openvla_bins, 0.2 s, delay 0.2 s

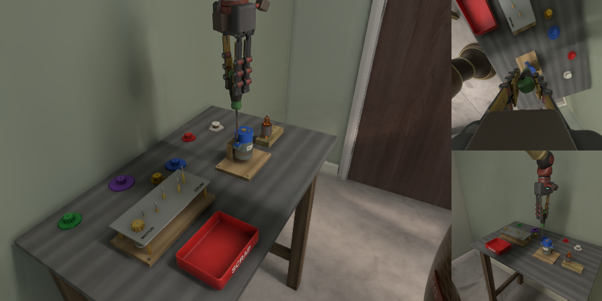R 22 -162 774, 3 84 54, -61 -41 67, 32. Camera 550, -3 -84 -55

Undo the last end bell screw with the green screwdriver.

129 128 128 125 57 81 0
